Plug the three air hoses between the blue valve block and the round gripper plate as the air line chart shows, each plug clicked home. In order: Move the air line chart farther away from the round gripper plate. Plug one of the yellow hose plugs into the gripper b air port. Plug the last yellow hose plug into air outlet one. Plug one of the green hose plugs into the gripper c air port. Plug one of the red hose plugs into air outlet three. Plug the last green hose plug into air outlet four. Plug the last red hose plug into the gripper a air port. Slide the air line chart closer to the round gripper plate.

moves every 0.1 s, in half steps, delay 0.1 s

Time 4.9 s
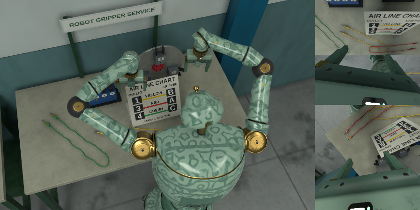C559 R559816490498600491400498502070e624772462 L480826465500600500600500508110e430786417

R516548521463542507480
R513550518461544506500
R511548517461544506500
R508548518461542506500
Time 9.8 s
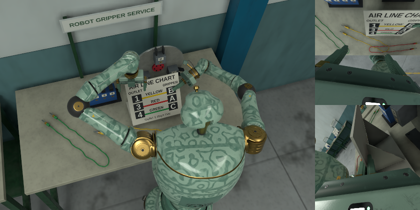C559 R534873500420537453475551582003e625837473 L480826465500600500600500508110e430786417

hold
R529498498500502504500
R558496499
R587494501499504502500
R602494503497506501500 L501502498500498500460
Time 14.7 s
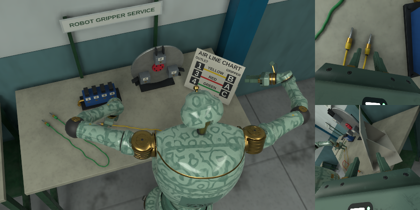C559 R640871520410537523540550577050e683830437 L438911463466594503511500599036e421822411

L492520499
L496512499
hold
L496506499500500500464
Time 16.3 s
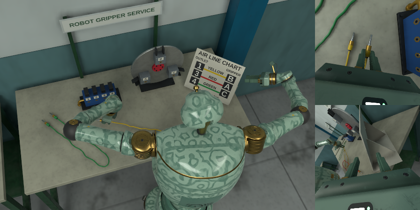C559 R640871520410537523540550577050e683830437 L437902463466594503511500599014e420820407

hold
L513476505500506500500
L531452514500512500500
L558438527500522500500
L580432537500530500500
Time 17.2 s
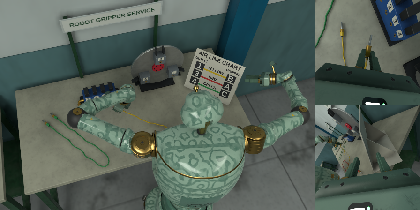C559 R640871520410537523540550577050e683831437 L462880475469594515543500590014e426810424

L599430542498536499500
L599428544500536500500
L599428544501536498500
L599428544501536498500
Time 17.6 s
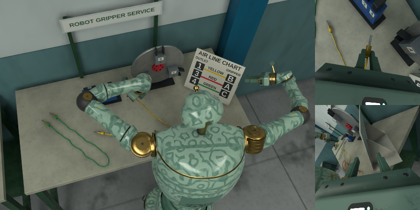C559 R640871520410537523540550577050e683830437 L484865485474594522566501576014e438800439

L599430542500536500500
L601430543500536500500
L601428545501536498500
L597432544501536498500
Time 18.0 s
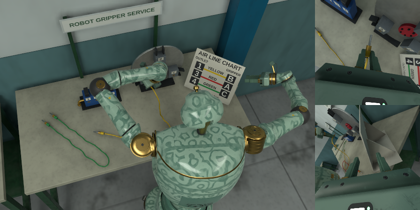C559 R640871520410537523540550577050e683830437 L506849494481594528583501555014e454791449

L585446546503536499500
L569466548503532499500e550510532
L540496545501522498500
L514518537501512498500
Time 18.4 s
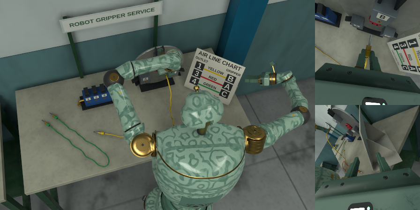C559 R640871520410537523540550577050e683830437 L523840504488594532594501533014e465792456

L500516522
L497506507
hold
hold
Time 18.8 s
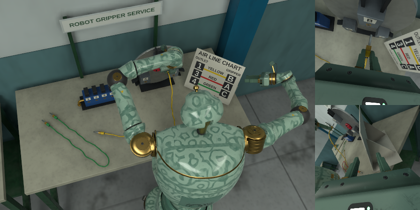C559 R640871520410537523540550577050e683830437 L524842509490594532596500530014e466794458

hold
hold
hold
hold
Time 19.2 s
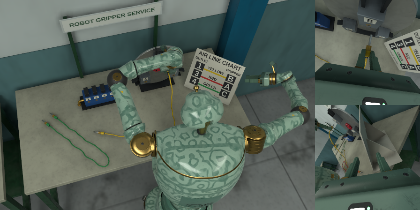C559 R640871520410537523540550577050e683830437 L524842509490594532595500530014e466794457

hold
hold
L492506505
L484514513
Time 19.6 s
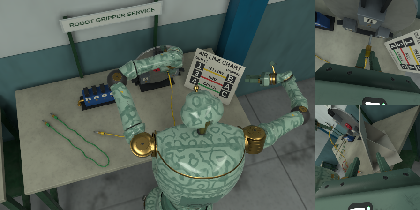C559 R640871520410537523540550577050e683830437 L524842509490594532595500530014e465795457

L481516516
L483514515
L489510513
L491506512
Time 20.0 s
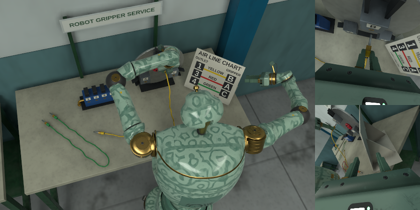C559 R640871520410537523540550577050e683830437 L520846512490594532595500530014e464798458

L494502510
L495498513
L495498513
L495498513
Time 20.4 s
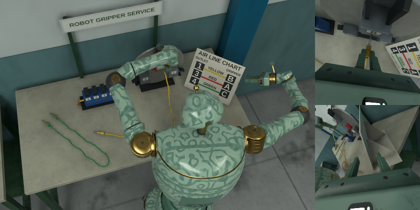C559 R640871520410537523540550577050e683830437 L519847515490594532595500530014e464799458

hold
L499498502
hold
hold
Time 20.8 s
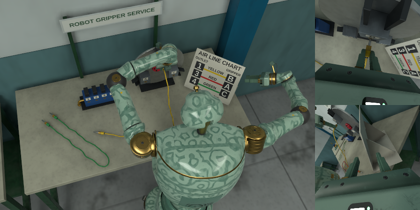C559 R640871520410537523540550577050e683830437 L518847517490594532595500530014e464799458

L496498509
L493498519
L491498522
L491498524
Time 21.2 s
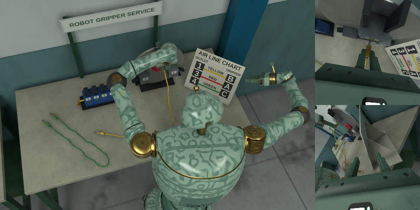C559 R640871519410537523540550577050e683830437 L517847519490594531595500530014e465800459

L489498528
L490500532
hold
L494498515
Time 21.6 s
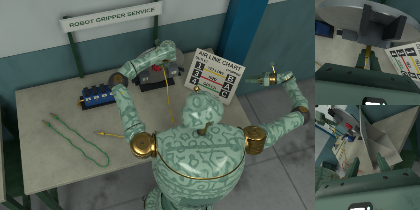C559 R640871519410537523540550577050e683830437 L516847521490595530595500530014e467801460

hold
hold
L498498506
L500500496
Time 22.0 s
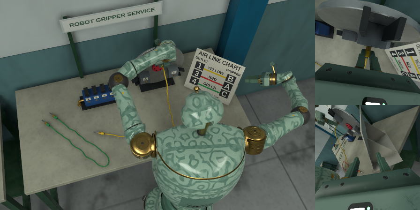C559 R640871519410537523540550577050e683830437 L516847521490595531595500530014e466801460

L500500494
L502498494
hold
hold
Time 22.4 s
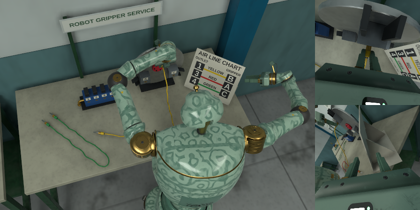C559 R640871520410537523540550577050e683830438 L516847521490594533595500530014e466800459

hold
L501498496500500500515
L500498500
hold
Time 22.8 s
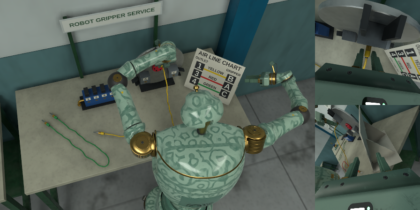C559 R640871520410537523540550577050e683830437 L516847521490594533595500530029e466800459

L501496498
L502476488
L507454477
L506446472
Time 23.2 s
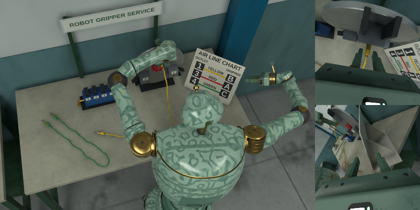C559 R640871520410537523540550577050e683830437 L517842519490594533595500530029e466797458

L506454479
L502474488
hold
hold
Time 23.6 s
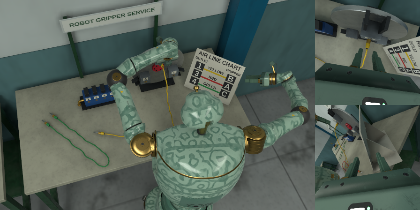C559 R640871520410537523540550577050e683830437 L518836516490594533595500530029e466793457

hold
L477506487501492498507
L450512474501484496500
L422522464500478494500
L407532458500474494500
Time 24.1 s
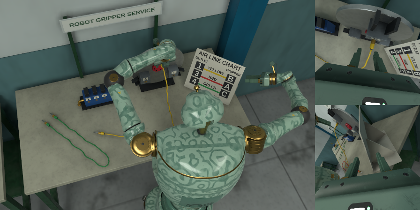C559 R640871520410537523540550577050e683830437 L511838513489594533593498537036e456794452

L402546454500472496500e417530449
L405560451500470496500e424538447
L410572450499470497500e430540447
Re500494504 L414578452499470497500
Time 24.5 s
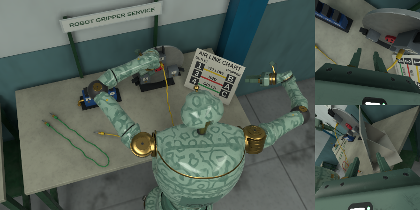C559 R640871520410537523540550577050e683831437 L490849503486594531582494556036e439801441

L417580453498470499500
L419580450498470499500
L419580448497470501500
L419580448497468501500
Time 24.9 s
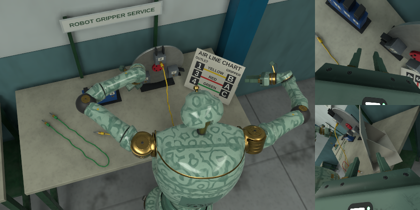C559 R640871520410537523540550577050e683830438 L472867492481595526568494573036e429810428

L422578440497468503500
L426572431497468503500
L433564418497466503500
L440558406497466503500
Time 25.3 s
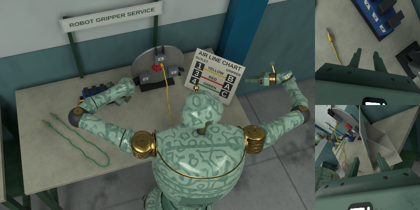C559 R640871520410537523540550577050e683830438 L455883478474595518548497588036e422817414

L447550398497466503500
L455544395497468503500
L461548406499472504500
L464554426499476504500
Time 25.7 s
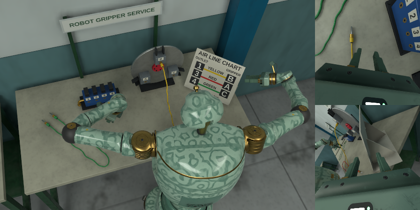C559 R640871520410537523540550577050e683830438 L444894456468594509525499597036e418821397

L472552457497484501500
L479544483
L490524494500498500500
L498506499
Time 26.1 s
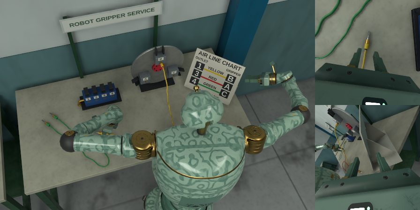C559 R640871520410537523540550577050e683830438 L439905448466594505516500599036e418822394

hold
hold
hold
L492514499
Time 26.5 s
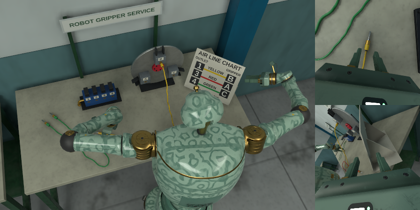C559 R640871520410537523540550577050e683830438 L439905448466594505515500599036e418822394

L484528498500498500500
L484530498
L488524498
L490520498
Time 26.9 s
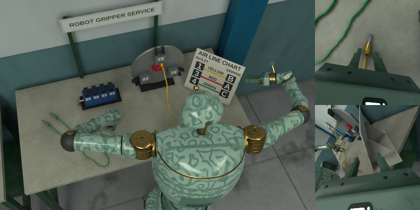C559 R640871520410537523540550577050e683830438 L436911448466594505514500599036e418823395

L491518501
L496512500
hold
L498506499500500500464
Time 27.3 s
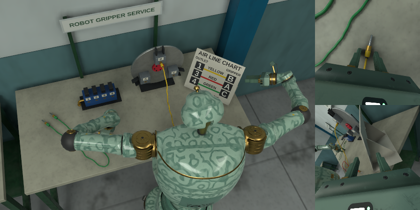C559 R640871520410537523540550577050e683829438 L435913448466594505514500599036e418823396

hold
hold
hold
hold
